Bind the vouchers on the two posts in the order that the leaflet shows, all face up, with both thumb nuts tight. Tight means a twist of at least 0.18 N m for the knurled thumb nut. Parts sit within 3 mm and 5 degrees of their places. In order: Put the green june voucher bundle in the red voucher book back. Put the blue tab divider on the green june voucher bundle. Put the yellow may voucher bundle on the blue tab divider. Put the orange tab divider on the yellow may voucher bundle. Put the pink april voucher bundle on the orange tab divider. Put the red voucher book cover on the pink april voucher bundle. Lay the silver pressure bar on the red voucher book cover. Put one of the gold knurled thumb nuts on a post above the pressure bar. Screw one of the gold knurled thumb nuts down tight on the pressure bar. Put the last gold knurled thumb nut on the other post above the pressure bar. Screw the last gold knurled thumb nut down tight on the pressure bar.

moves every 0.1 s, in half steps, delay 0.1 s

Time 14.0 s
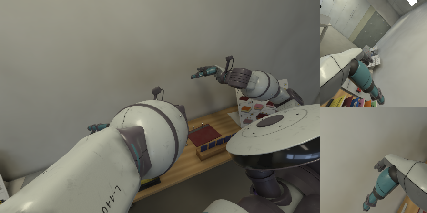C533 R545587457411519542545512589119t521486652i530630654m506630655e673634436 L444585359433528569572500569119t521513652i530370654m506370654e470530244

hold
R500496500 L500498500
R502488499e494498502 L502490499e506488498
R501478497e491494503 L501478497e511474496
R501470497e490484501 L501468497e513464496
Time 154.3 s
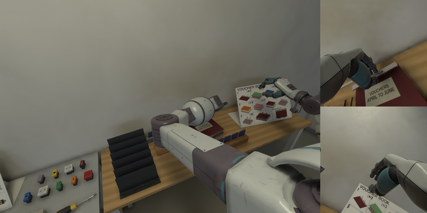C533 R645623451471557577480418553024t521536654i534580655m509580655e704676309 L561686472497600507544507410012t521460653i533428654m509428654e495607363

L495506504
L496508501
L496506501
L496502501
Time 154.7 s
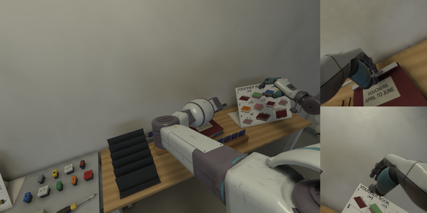C533 R645622451471557577480418553024t521536654i534580655m509580655e704676309 L560687473497600507544508410012t521460653i533428654m509428654e495608363

L499502503
L503502501
L502502499
L501502497
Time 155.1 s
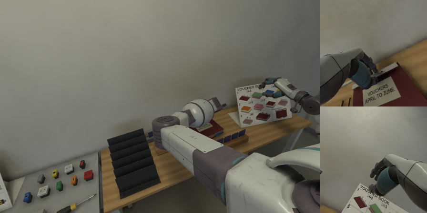C533 R645622451471557577480418553024t521536654i534580655m509580655e704676309 L560688473497600507544508410012t521460653i533428654m509427654e495608363

L499502496
L497502499
L498506501
L501508502
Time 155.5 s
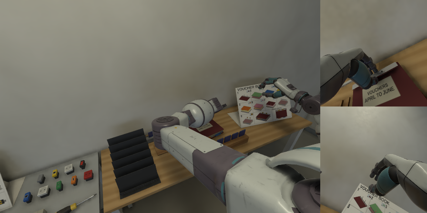C533 R645622451471557577480418553024t521536654i534580655m509580655e704676309 L560688473497600507544508410012t521460653i533428654m509427654e495608363

L500508500
L500506500
hold
hold
L500506500500498500500
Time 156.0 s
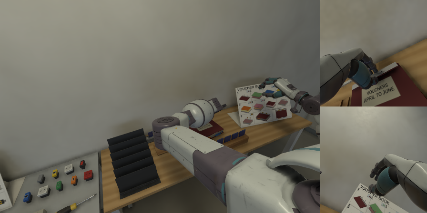C533 R645623451471557577480418553024t521536654i534580655m509580655e704676309 L560688473497600507544507410012t521460653i533428654m509427654e495609363

L503506501
L504508501500498500500
hold
L502510499500498500500
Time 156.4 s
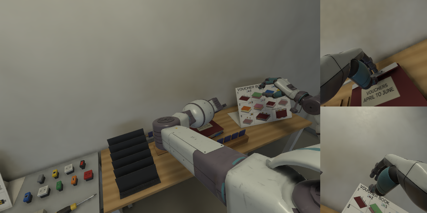C533 R645622451471557577480418553024t521536654i534580655m509580655e704676309 L560688473498600507545507411012t520460653i533428654m509427654e496609363

L500512500
L500514500501500502500
L498516501501502502500
hold
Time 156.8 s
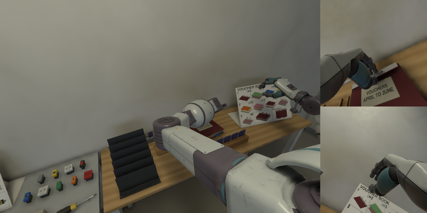C533 R645622451471557577480418553024t521536654i534580655m509580655e704676309 L561688473497600507545507411012t520460652i533428654m509427654e496609363

hold
hold
R482512504497494499500t500505500i500495500m500496500 L498510501501502502500t502486496i499507498m499507498
R465524503497486497500t500506500i500494500m500495500 L498506501t500499500i500501500m500501500e496494499
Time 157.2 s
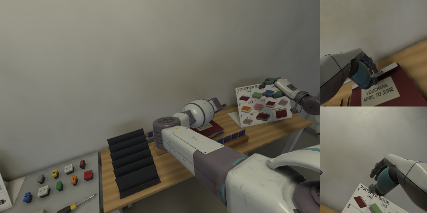C533 R644624451470558576479418553022t521537654i534579655m509579655e705675309 L560688473498600506544507411012t520460653i533428654m509427654e496609363

R454530502496482495500t500506500i500493500m500495500 L500504500t500501500i500499500m500499500
R449532500496478493500t500506500i500495500m500495500 L500502500
R442536498494476494500t501507498i499495499m500496499 L500494500t500500499i500499499m500499499
R438540497494474494500t500501500i500498500m500499500 L500486500m500499499
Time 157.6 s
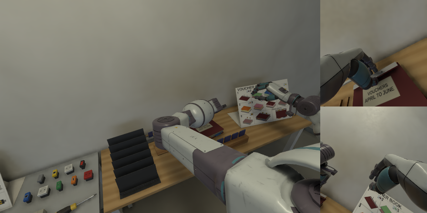C533 R632631450461562569467421552007t521545653i534572655m509572654e715669313 L560688473497600507544507411016t520463653i533426654m509426654e495608363

R434544499494472494500t500501500m500499500 L500482500t500504500i500495500m500495500
R435546501491472492500t500498501i500501500 L500476500t500508500i500490500m500491500
R435548501491472492500 L500466500t500511501i500487501m500488501
R434550499494472494500e536446558 L495456497t501511500i500487500m500488500e485474499
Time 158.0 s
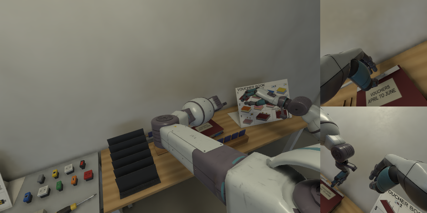C533 R618641449453568557452427548007t522545653i534571655m509572654e725658324 L560683473497600507544508411031t520469653i533417654m509417654e494606363

R436548498494472494500 L473448482499500498500i500490500m500491500e460468488
R436548498492472494500 L445448461497500499500t501504500e433468470
R436548498491474492500 L418458443e412474449
R434550499493474492500 L401470432495500497500m500499500e402476433
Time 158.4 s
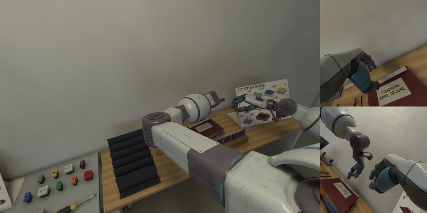C533 R604652448447573543439432541007t522544653i533571655m509572654e728648337 L550672465497600507544507410048t521476653i533408654m509408654e481599357

R434550499494474494500 L393484426e401480423
R437552500494474494500 L393490426495500497500e408480419
R439554499493474492500 L395496423493500498500e412482413
R439550501494476494500 L395498425e419482409
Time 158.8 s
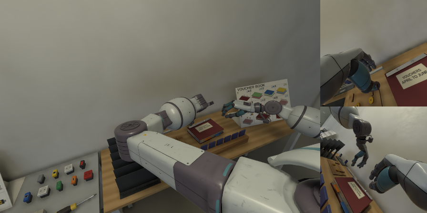C533 R590664447444577529429437531007t522544653i533571655m509572654e720647348 L527669449498600504544504410048t521476653i533408654m509408654e461595339

R444554497494478494500 L395506423495500497500e425484407
R451552497494482494500 L395512425495500497500e432484404
R460548499494486496500 L403520431495500497500e445488411
R466544501497488497500 L417524439496500499500e457490421
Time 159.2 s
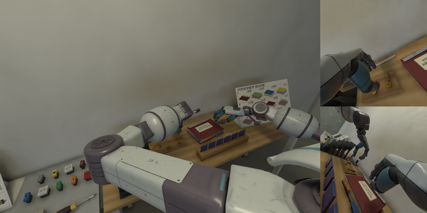C533 R579675447444581518423441523007t522545653i533571655m509572654e708651353 L505671433500600502544502410048t521476653i533408654m509408654e446592318

R477546501497490497500 L439534455
R484536503497494499500 L462534475497500499500
R492520503 L484522489
R500508500499500498500 L495508497
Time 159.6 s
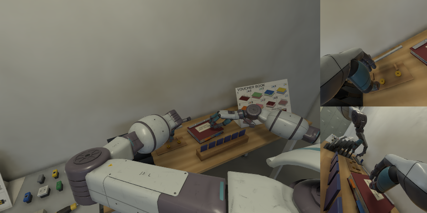C533 R575682446444581513421442520007t522544653i533571655m509572654e702654354 L496677426500600500544500410048t521476653i533408654m509408654e442592310

hold
hold
hold
L500502500
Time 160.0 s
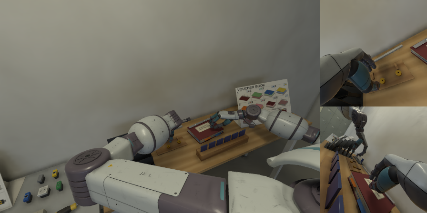C533 R575683446444582513420443520007t522544653i533571655m509572654e702654355 L496677426500600500544500410048t521476653i533408654m509408654e442592309

hold
hold
R500514500 L502530499t500497500i500502500m500503500
R500524500 L501560497t500495500i500504500m500505500
R498528501500498500500 L499574498e510528511
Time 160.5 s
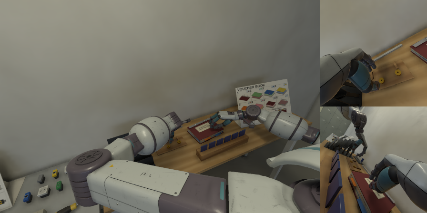C533 R575685446444582513420443520007t522544653i533571655m509572654e701655354 L496684425500600499544499410044t522474653i533409654m509410654e443595310

R499520503 L499564503501498502500t500496500i500504500m500505500e510522511
R500516500 L500552500t500497500i500504500m500505500e509522510
R502512499 L499542498t500497500m500505500e508518504
R500510500 L501528497t500497500i500504500m500505500
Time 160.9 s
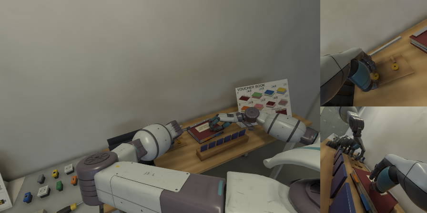C533 R575689446444582513420443519007t522544653i533571655m509572654e700657353 L496696426500600499545500411034t522470653i533414654m509416654e445600312

R500506500 L500518500t500497500i500504500m500505500
R500510500 L500512500t500497500m500505500
R500508500 L500508500t500496500i500504500m500505500
Rt499499500 Lm500505500
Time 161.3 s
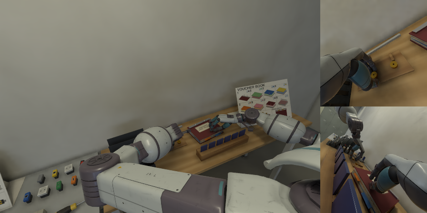C533 R575690446444582513420442519005t522546653i533571655m509572654e699657353 L496698426499600500545500411026t522467653i533418654m509422654e446601313

Lt499501500i500503500m500505500
R498504501 Li500504500m500505500
Rt499497501 Li500504500m500505500
Li500504500m499500500
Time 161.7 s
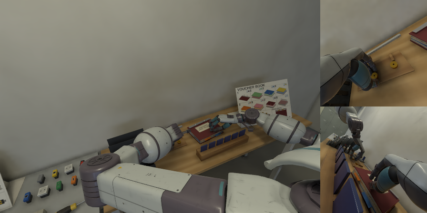C533 R575690446444582513420443519004t522547653i533571655m509572654e699657353 L496698426499600500545500411023t521468653i533421655m509428655e446601312

Rt499496501 Li500505500m500499500
Li500505500
Rt499495501 L500504500i500506500
L500502500i500506500
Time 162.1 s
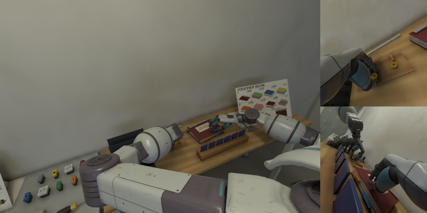C533 R575690446444582513420443519004t521547653i533571655m509572654e699657353 L496698426500600500545501411022t521468653i534424655m509427655e446601312

Li500507500
Rt499494501 Li500507499
Li500508499
Lt501492499i499504499m500504499
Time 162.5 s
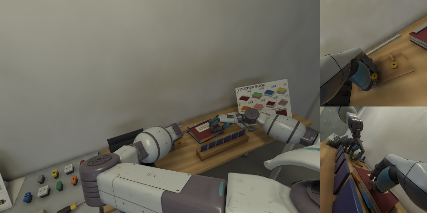C533 R575690446444582513420443519005t521546653i533571655m509572654e699657353 L496698426500600500545500411019t521469653i534431655m509427655e446601312

Rt499494502 Lt502484497i498505498m499507497
Lt503479495i498507496m499509496
Rt499494502 L499500498i498508496m499507497
Rt499493501 L500494500t502481495i498511496m500508497
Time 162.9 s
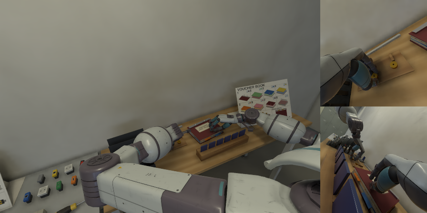C533 R575690446444582513420442519005t521546653i533571655m509572654e699657353 L496698425500600500545500411014t521464653i534430655m509429654e446601312

L501486502t502482496
L501474502
L505466503
Rt499493502 L533460512499492498500e508488525
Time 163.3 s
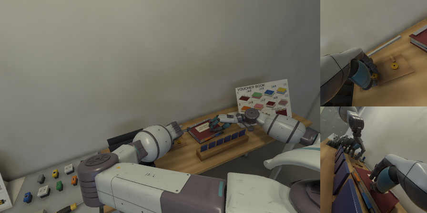C533 R575690446444582513420442519006t521545653i533571655m509572654e699657353 L496693426499600500545500411014t520464653i535431655m509429654e445599312

L567458524497482499500e527498556
L592458548496472499500e552512588
L598462567496464499500e574518610
L600468579498458501500e593518621
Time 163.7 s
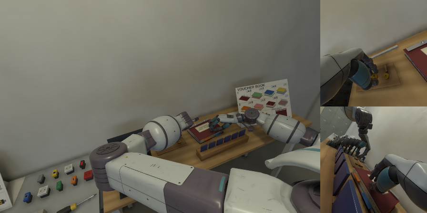C533 R575690446444582513420442519006t521545653i533571655m509572654e699657353 L511685433502600498558498419014t520464653i535431655m509429654e451600322

L597472582498454501500e607520620
L595474584499450503500e621518618
L593480585501450504500e633516610
L590488582501452504500e638514598
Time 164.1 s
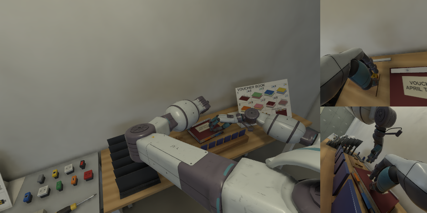C533 R575690446444582513420443519006t522545653i533571655m509572654e699657353 L533679453503600498585497448014t520464653i535431655m509429654e479605353

L583494572504456505500e635512582
L566506552504466505500e614514559
L547514533502476506500t504482494e585512539
L520516516501486504500
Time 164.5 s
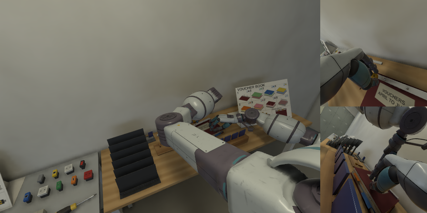C533 R575690446444582513420442519006t522545653i533571655m509572654e699657353 L547679465501600499596499472014t520464653i535431655m509429654e503607367

L503514503
L494506502503500501500
Rt498492502 L496506499
hold
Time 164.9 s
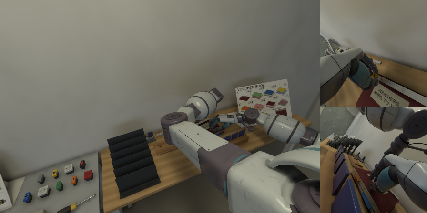C533 R575690446444582513420442519007t522545653i533571655m509572654e699657353 L547681465500600500597500474014t521464653i535431655m509429654e505608368

hold
L501502502
hold
L500502500
Rt499492501
hold
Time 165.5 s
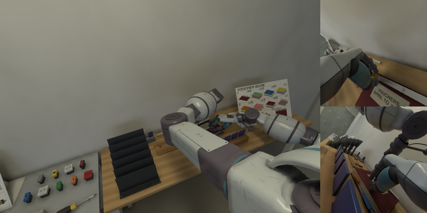C533 R575690446444582513420442519007t521545653i533571655m509572654e699657353 L547681465500600500597500474014t521464653i535431655m509429654e505608368

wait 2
L512504511
L521506518
L518512517500502500500
L508516510
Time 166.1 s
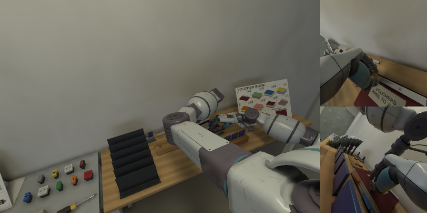C533 R575690446444582513420442519007t521544653i533571655m509572654e699657353 L550682468500600500597500474014t521464653i535431655m509429654e509609369

Rt499493502 L501516502
L496512499
L494508500
L494506500
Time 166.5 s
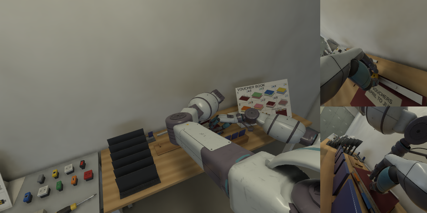C533 R575690446444582513420442519007t521544653i533571655m509572654e699657353 L550685468500600500596500473014t521464653i535431655m509429654e509610369

L496506499
hold
hold
L501502504
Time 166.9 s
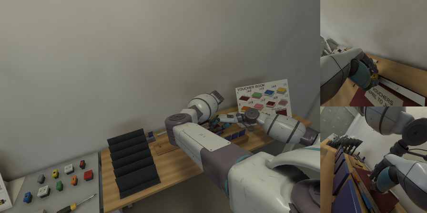C533 R575690446444582513420442519007t521545653i533571655m509572654e699657353 L549686468500600500596500473014t521464653i535431655m509429654e509611368

hold
L502502499
L501502497
hold
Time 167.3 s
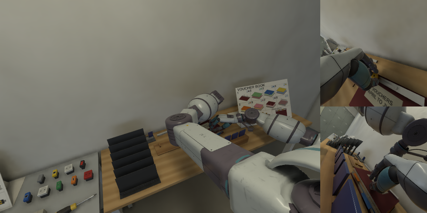C533 R575690446444582513420442519007t521545653i533571655m509572654e699657353 L550687468500600500596500473014t521464653i535431655m509429654e509611369

Rt498493501 L500506500
L499510503
hold
hold
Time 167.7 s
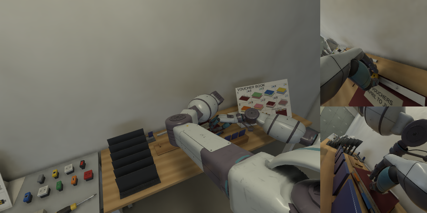C533 R575690446444582513420442519007t521545653i533571655m509572654e699657353 L549688468500600500596500473014t521464653i535431655m509429654e510612368

R501508502t499493501 L504506501499534498500t503479494i497512495m499510495e465490489
R501510502 L508508499499566498500t504472491i496515494m498513494
R500512500 L508508497499578498500t505471491i496516494e420482470
R500514500 L506510498499580498500e422482467
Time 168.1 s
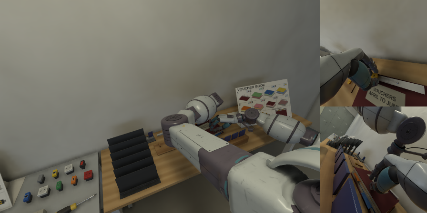C533 R575690446444582513420442519006t522545653i533571655m509572654e699657353 L550688468499600500587501451013t521464652i534431655m509429654e503610366

Rt499492502 L504512499497582499500t504473491i496518493m500514493e423482464
L501510497497582497500e429482464
Rt499491503 L501512497497580497500e436482464
L501512497499580496500e446480470
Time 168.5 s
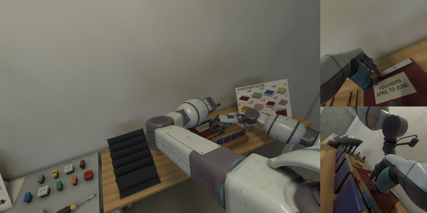C533 R575691446444582513420442519004t521547652i533571655m509572654e699657353 L550688468499600500537500407012t522462653i535430655m509429654e484603358

Rt499490503 L501512497497580497500e454478475
L501512497497580497500e469466489
Rt499489503 L501512496497568497500e480464498
Rt499488503 L499512496497556497500e492474501
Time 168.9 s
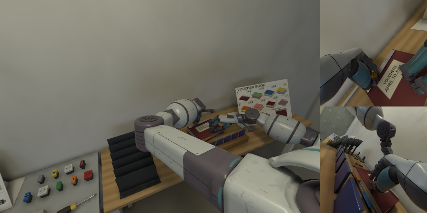C533 R575691446444582513420442519004t521548652i533571655m509572654e699657353 L550687468499600501480500402012t521462653i535430655m509429654e478596355

Rt499488503 L499512496497552497500e499490503
R496512501t499487503 L499512496497550499500e503502501
Rt499487503 L499512496497548499500
Rt499486503 L499512496497548497500
